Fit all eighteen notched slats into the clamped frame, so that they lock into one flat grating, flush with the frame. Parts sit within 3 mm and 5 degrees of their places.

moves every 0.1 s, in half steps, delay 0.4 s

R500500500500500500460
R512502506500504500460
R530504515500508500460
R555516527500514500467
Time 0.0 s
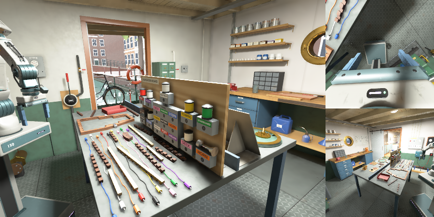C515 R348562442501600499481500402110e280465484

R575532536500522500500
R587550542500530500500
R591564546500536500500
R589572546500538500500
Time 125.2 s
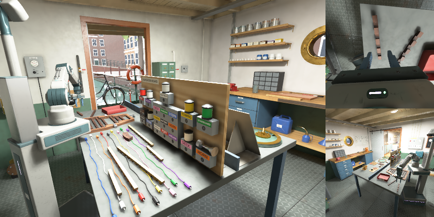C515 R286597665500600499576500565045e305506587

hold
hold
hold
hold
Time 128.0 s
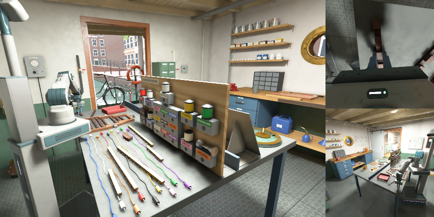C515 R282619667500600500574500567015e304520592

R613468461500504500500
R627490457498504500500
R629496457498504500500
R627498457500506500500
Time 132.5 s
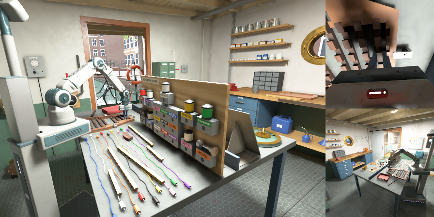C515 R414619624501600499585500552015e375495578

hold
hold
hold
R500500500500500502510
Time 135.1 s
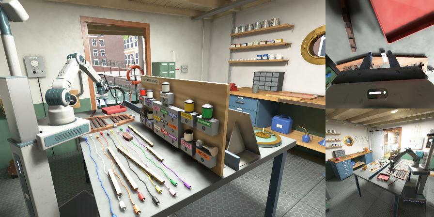C515 R348597653500600500595500533045e334488582

R447506525502504502500e472528511
R474514511e488518508
R494514504500502500500
R500512500
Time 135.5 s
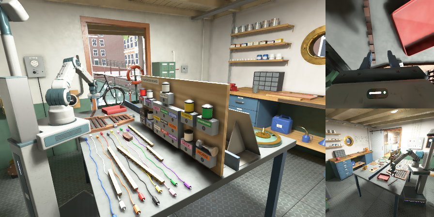C515 R326597662501600499597500526045e322495586

R500506500500500500500
hold
hold
R498522506500500500487
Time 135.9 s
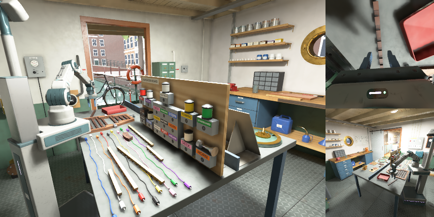C515 R318599666500600500597500524045e318500588

R498544510
R498566512500498500500
R498570508
R498562504
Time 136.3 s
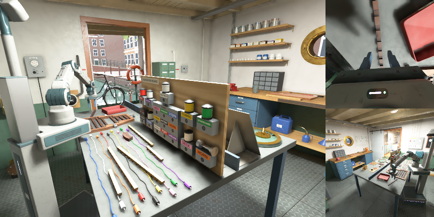C515 R318600666500600500597500524045e318500588

R500544500
R502528500
R500516500
R500508500
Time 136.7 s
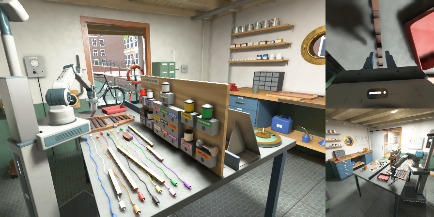C515 R317610668500600500597500525032e318509592

hold
hold
R500500500500500500468
R500500500
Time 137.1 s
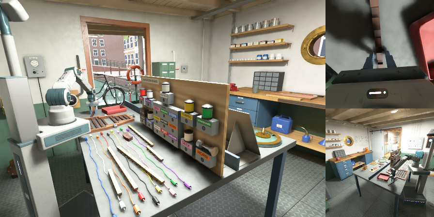C515 R317619668500600500597500525032e318513594

hold
hold
hold
hold
R500476500
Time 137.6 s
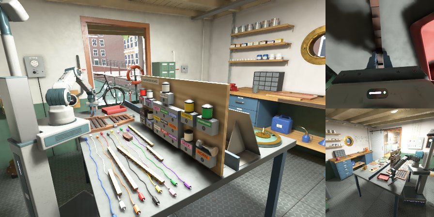C515 R317619668500600500597500525018e318513594

R502452496
R514426484500498500500
R531418465500496500500
R557434441500494500500
R576462420500490500500
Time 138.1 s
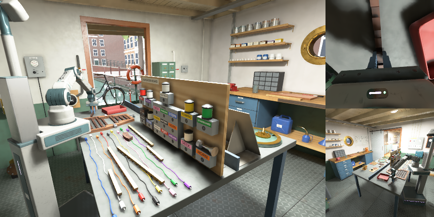C515 R317616668500600500597500525015e318512594

R586486408498488500500e541426457
R586494404498488500500e543436459
R588498404500488500500e547446459
R588498406500486500500e551452459
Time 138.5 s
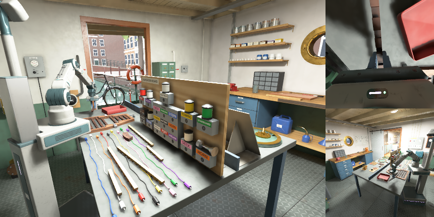C515 R323603662500600501596500527015e321497587

R588500406498486500500e553456461
R586500406498486500500e555460461
R588500404500488500500e555464461
R588498406500488500500e557468459
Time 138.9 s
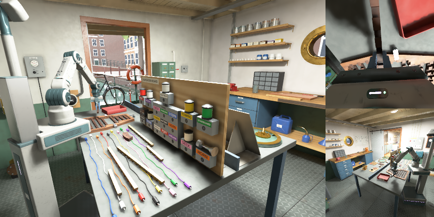C515 R344601640500600501593500537015e331483578

R586500408500488500500e557474461
R580508414498488500500e555484467
R562526432498492500500e548500487
R541544453500494500500e542516507
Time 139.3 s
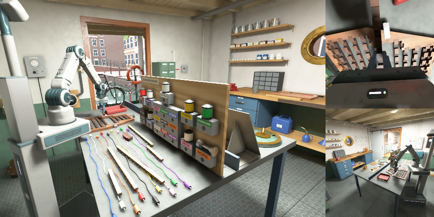C515 R363601621500600501589500545015e342475570

R521546479
R508536494
R500522500
R500514500
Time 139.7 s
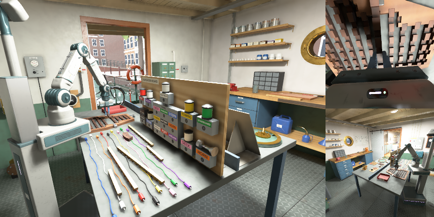C515 R378605605500600500586500552015e354471564

R500508500
hold
hold
hold
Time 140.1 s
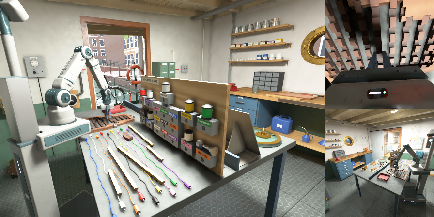C515 R379612604500600500585500552015e358475568

R500502500
R500506500
R500510502
R502510502
R502510502
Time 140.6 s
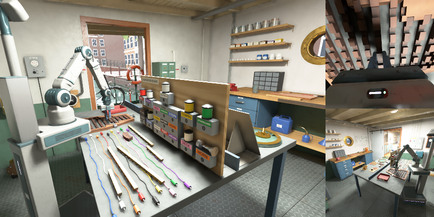C515 R379613604500600500585500552015e359476568

R500510500
R500512500
R500512500
R500510500
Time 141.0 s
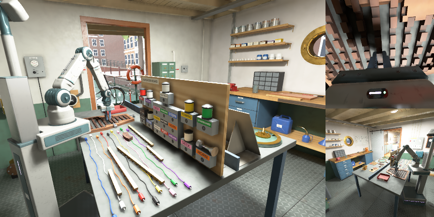C515 R379615604500600500585500552015e359477570

R500510500
R500512500
R500514500
R500514500498500500500
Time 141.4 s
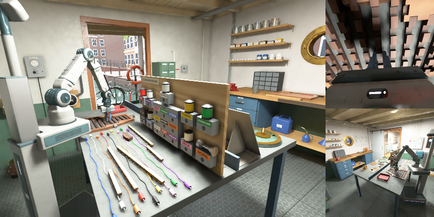C515 R379617604500600500585500552015e360479571

R500512500
R500500500500500500500
hold
hold
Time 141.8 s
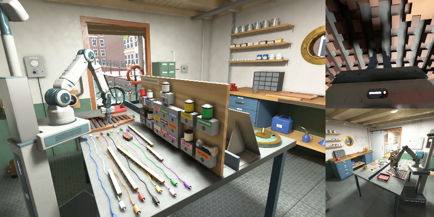C515 R379619604500600500585500552015e361480572

hold
hold
hold
R500500500500500500510
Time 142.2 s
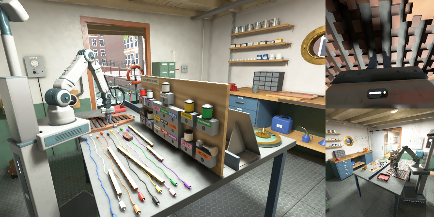C515 R379619604500600500585500552015e361481573

R500500500500500502508
R500498500
R500478500500500500500
R502452500
R514424492500506500500
R534408485500514500522
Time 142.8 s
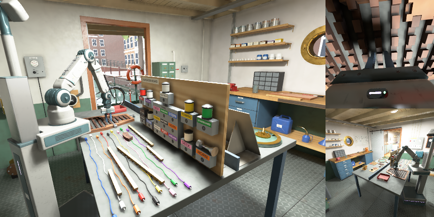C515 R379620604500600500585500552023e361481573

R565416470500526500500
R589436452500536500500
R606464437500542500500
R610482427500546500500
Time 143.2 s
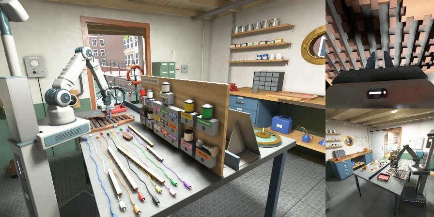C515 R380613604500600500585500552023e359475567

R604496419498548500500
R600500414498548500500e542504481
R594500408500550500500e541506479
R590500404500550500500
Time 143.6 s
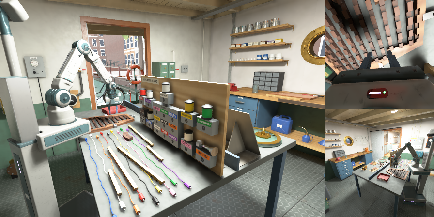C515 R397597595500600500595500530045e362468556

R585500398500552500500
R581500396500554498500
R577500392498554498500
R573500390498554500500
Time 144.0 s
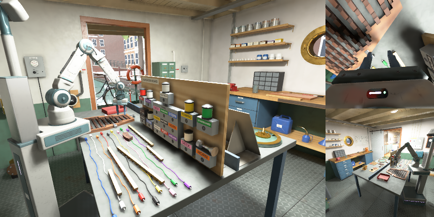C515 R418596577500600500600500496045e372468551

R567502386500556500500
R563500384500558500500
R555500379500558500500
R551500379498556500500e543518471
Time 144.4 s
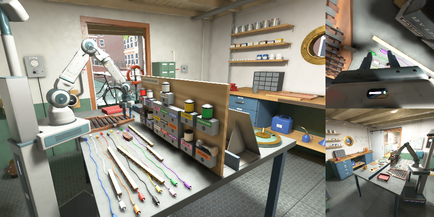C515 R436596556500600500591500459045e381470545

R545500377498556500500e543520471
R541500375498558500500e543522467
R537500373500558498500e543522459
R533500371500556498500
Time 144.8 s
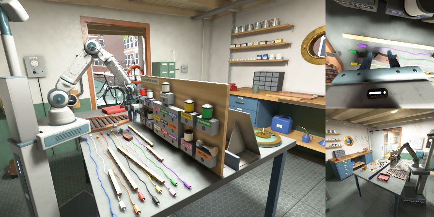C515 R449596532499600501567501426045e390472537

R525500371500556500500
R521500368498556500500
R515500368498556500500
R509500368500554500500
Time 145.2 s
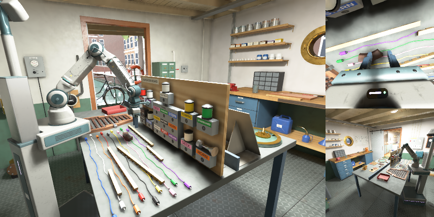C515 R458596506500600500532500405045e400477530

R503500368500554500500
R499500368498552500500
R493500368498552500500e530538439
R487500368500550498500e526538435
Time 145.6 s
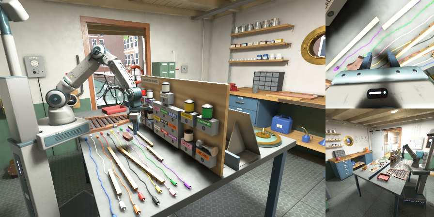C515 R462596482500600500497500400045e408483520

R479500367500548498500
R473500369498548500500
R467500373498546500500
R465500377500542500500
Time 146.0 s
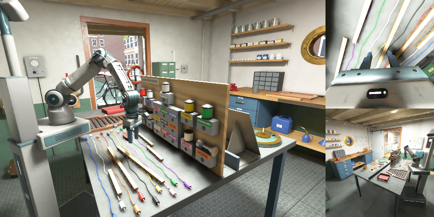C515 R463596451499600500456500410045e415490507

R463500391500536500500
R464500409500530500500
R475504441498520500500
R485512468498512500500
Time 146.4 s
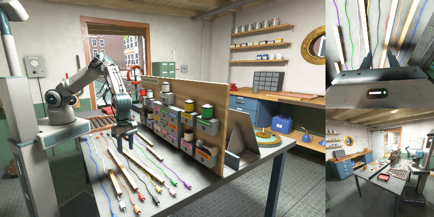C515 R458596424500600500428500431045e419497492

R496514490
R500512498
R500508500
hold
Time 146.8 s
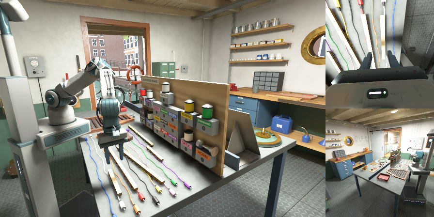C515 R451597405500600500415500448045e418503478

hold
hold
R498520494500500500487
R498544486e508532484
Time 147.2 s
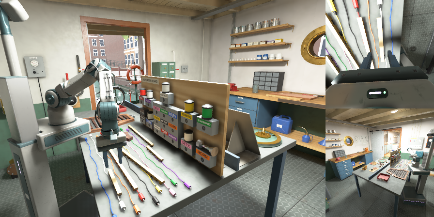C515 R451599403500600500414500450045e419504477

R498566484500498500500e513546478
R500570488e511544478
R498560494e508536484
R498544498
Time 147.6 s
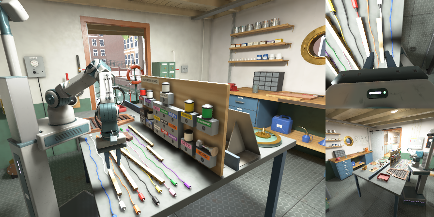C515 R451600403500600500414500449032e419505476

R500528500
R502518502
R500510500
hold
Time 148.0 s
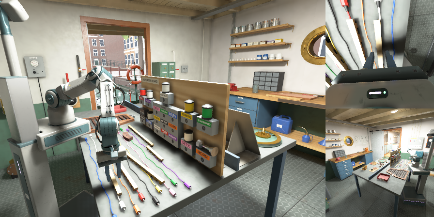C515 R450615400499600500414499449032e421514472

hold
R500498502500500500468
hold
hold
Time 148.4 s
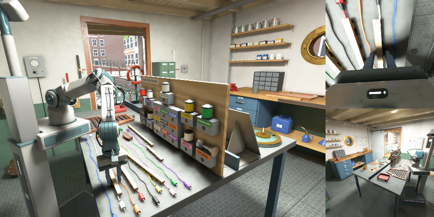C515 R451618400500600500414500449032e422516472

hold
hold
hold
R500476500
R502450502
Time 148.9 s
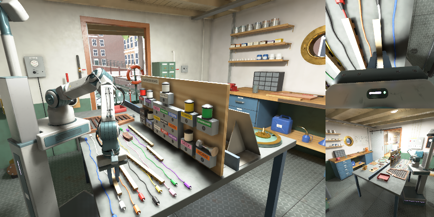C515 R451618401500600500414500449015e422516472

R509426522500496498500
R517420550502492500500
R526440587500488500500
R531468613500484502500e504454590
R529490629500480502500e504462596
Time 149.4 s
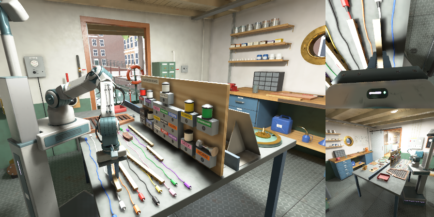C515 R451612401500600500414500449015e421513473

R523496633500480500500e498462594
R513500632502480500500
R507500634502480500500
R501500632500480500500
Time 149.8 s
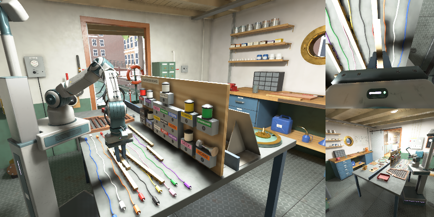C515 R456601420500600500420500440015e420502486

R495498632500478500500
R487498632500478500500
R483500632500478502500e464468579
R477500631500478502500e460470577
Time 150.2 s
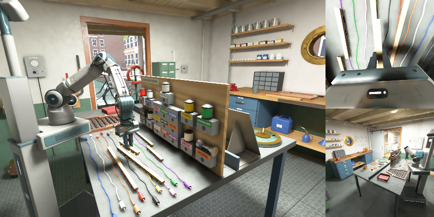C515 R459601444500600500428500431015e418494504

R473498629500476500500e454470571
R467498627502476500500
R463498627502476500500
R459500627500476500500
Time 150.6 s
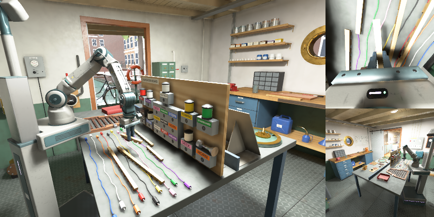C515 R456601475500600500441500419015e411486521

R453500625500476500500
R449500621500476502500
R445500619500476502500
R441500619500476500500
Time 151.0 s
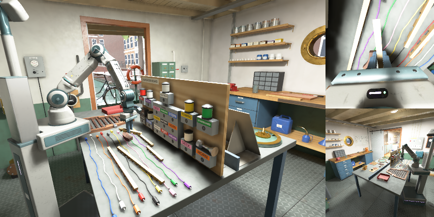C515 R449601498500600500454500411015e400479534

R437498616500476500500
R435498612502474500500e435486542
R435500604500476500500e439490541
R458500567500486500500e461494523
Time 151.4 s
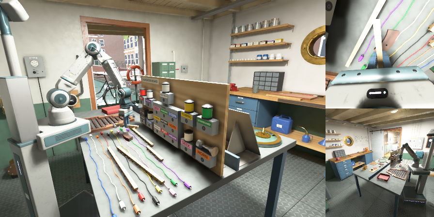C515 R439601523500600500470500405015e388474545

R483500526e486498506
Re500500498
hold
R496498506500498500500
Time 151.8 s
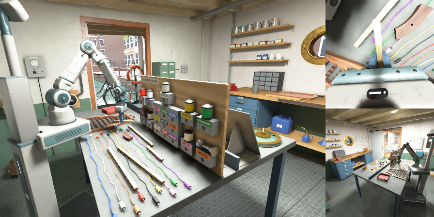C515 R425601547500600500487500401015e374471553

R469500541500490500500
R440500581500482500500
R419500602500476500500
R413498604500476500500
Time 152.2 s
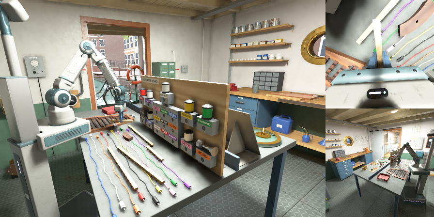C515 R423601550500600500489500401015e373471554

R414498598500476500500
R410500596500476500500
R404500592500476502500e429502524
R402500588500478502500e427504522
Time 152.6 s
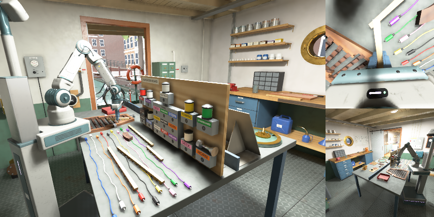C515 R410601566500600500502500400015e364469558

R400500584502478500500e430504516
R396500579502478500500
R392500573500478500500
R388500569500480500500
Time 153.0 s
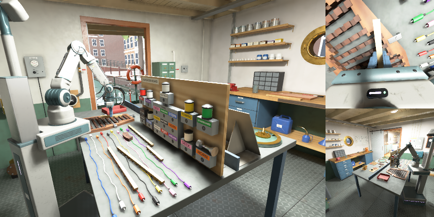C515 R391601585500600500519500402015e349469563

R384500563500480500500
R383500555500480502500
R379500547500482502500
R381504539502482500500
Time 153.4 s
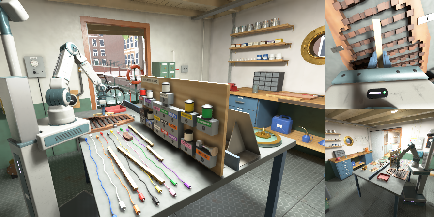C515 R372601600500600500532500405015e334470565

R401520526502484500500
R430536512500488500500e460526515
R464542505
R486536502
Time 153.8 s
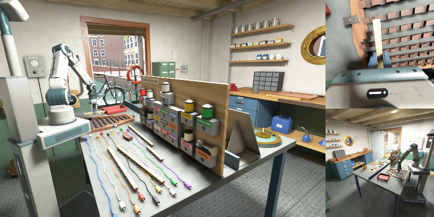C515 R344601612500600500546500411015e321472565

R500524500
R504514500
R502508500
hold
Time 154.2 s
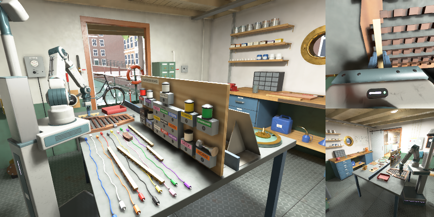C515 R331607615500600500553500415015e311477567

hold
hold
R500502500
R500504500
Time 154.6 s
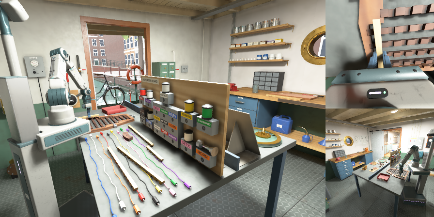C515 R331611615500600500552500415015e312479570

R498506502500498500500
R498506502
R500508502
R500510500
R500510500
R500510500
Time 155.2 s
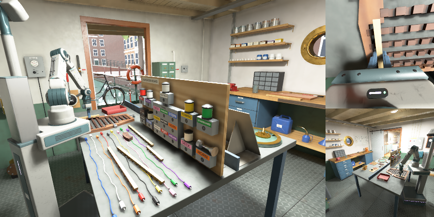C515 R331612615500600500552500415015e312480571

R500512500
R500512500
R500510500
R500510500
